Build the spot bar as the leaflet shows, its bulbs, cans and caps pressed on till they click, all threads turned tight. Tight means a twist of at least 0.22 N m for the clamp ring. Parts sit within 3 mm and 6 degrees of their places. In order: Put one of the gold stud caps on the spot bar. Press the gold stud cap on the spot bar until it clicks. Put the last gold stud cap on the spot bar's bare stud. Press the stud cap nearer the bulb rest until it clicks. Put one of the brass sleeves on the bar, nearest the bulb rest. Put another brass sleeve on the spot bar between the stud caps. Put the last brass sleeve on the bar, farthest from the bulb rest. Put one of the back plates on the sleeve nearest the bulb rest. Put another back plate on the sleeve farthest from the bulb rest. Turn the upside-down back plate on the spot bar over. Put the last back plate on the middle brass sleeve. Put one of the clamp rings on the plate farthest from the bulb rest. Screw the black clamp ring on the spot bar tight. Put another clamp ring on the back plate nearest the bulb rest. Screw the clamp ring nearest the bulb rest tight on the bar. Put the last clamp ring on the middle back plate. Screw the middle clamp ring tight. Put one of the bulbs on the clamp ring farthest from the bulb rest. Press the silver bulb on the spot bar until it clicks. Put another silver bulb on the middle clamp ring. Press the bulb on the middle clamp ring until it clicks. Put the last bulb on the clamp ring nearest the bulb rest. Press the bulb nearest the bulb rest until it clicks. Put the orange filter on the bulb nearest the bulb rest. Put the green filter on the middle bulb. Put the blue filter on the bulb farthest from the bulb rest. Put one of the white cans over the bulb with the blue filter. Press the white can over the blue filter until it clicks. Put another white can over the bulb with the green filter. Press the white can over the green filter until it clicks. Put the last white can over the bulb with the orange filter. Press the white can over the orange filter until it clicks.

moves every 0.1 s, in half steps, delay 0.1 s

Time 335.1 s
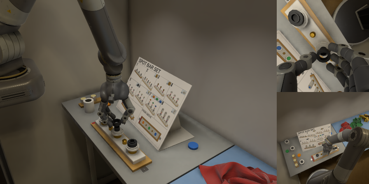C526 R472636460500600500401500511034t500473676i530521677m500530679r470521677e441479429

R504508501497500511500
R502510501
R500510500
R498510501
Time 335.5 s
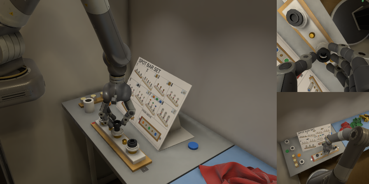C526 R473638460495600499401495511034t500473676i530521677m500530679r470521677e444482427

R499508502
R500506500
R500504500
R500504500
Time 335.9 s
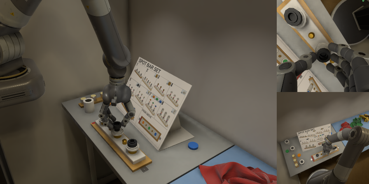C526 R473640460495600499401495511034t500473676i530521677m500530679r470521677e445483428

R500506500
R500506500
R500506500
R500508500
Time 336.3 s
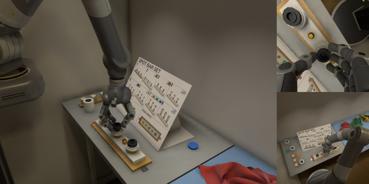C526 R473641460495600499401495511034t500473676i530521677m500530679r470521677e446484428

R500508500
hold
R500500500i500499500m500487497r500499500
hold
hold
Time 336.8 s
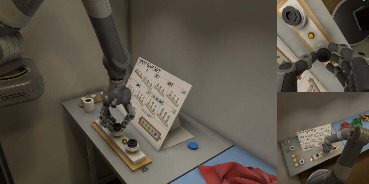C526 R473642460495600499401495511033t500473676i530520677m500530679r470520677e447484429

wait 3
R499502498500528500500
R499502496500560500500
R499502496501586502500
R499502496501604502500
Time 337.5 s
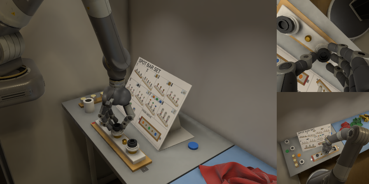C526 R473642460495600500408496540033t500473676i530520677m500529679r470520677e446484430

R499502496500612500500
R497502497500614500500t500506499m500489497
R497502497500612500500
R497502497501612502500m500488496
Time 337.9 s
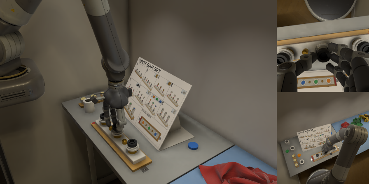C526 R473642459497600504471495595033t500473676i530520677m500530679r470520677e445481435

R496502499500612500500t500505499m500489497
R496502499500612500500t500504499i500501500r500501500
R496502501500610500500m500490497
R496502501500610500500
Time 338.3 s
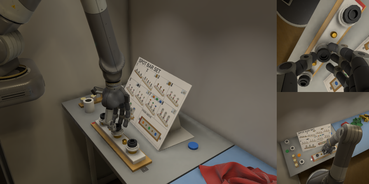C526 R472642459501600505554495584033t500474676i530521677m500530679r470520677e444479443

R496502501500610500500
R497502503500612500500t500505499m500487497
R499502502500612500500t500506498i500499500m500487496r500499500
R499502502499610498500t500507498
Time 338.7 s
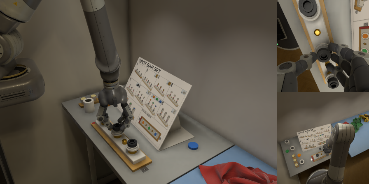C526 R471642459504600503599496514033t500473676i530521677m500530679r470521677e442478453

R499502502499610498500
R501502504500610500500
R501502504500612500500
R501502504499612498500
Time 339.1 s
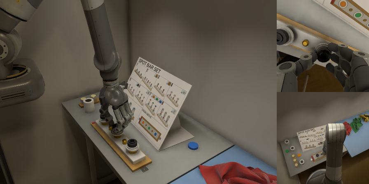C526 R471642460505600499575496434033t500473676i530520677m500529679r470520677e441478463

R502502501498610499500
R502502501498610501500
R502502501500610500500
R504502501500612500500
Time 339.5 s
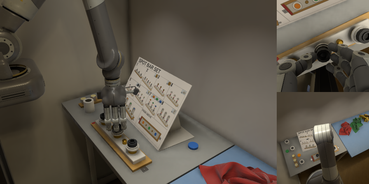C526 R472643460502600495499495400033t500473676i530520677m500529679r470520677e438481479

R504502499498612501500
R504502499498610501500
R503502497498610501500
R503502497498610501500
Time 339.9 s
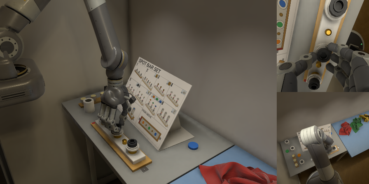C526 R472643460498600496423496436033t500473676i530520677m500529679r470520677e436488494

R501502498498610501500
R501502496500610500500
R501502496500612500500
R501502496501608502500t500505499m500490498
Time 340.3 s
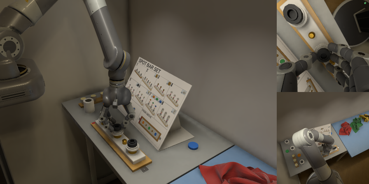C526 R473643460495600499402496517033t500473676i530520677m500529679r470520677e434496505

R499502496501586502500t500502500m500497499
R499502496500560500500t500499500i500501500m500501500r500501500
R496502499500524500500t500498500i500503500m500502500r500503500
R494502502500488500500t500496500i500504500m500502500r500504500
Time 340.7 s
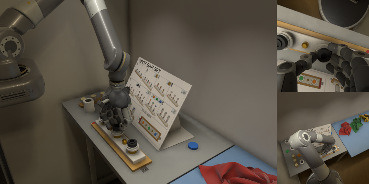C526 R473643459495600502427495568035t500473676i530521677m500531679r470520677e434502511

R496502501500460500500t500495500i500505500m500504500r500505500
R496502501500438500500t500493500i500509501r500510501
R498504501500414500500i500508501m500501499e506474471
R500506500500398500500i500507501m500499499
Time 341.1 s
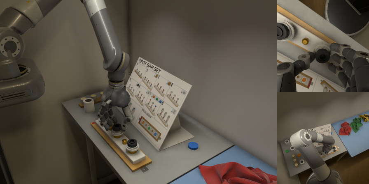C526 R472643460495600500407495537045t500467676i530528678m500535679r470528678e434500509

R500504500500392500500r500503500
R500500500498390501500t500500499
R500498500498390501500r500501500e507464452
R501500502500392500500
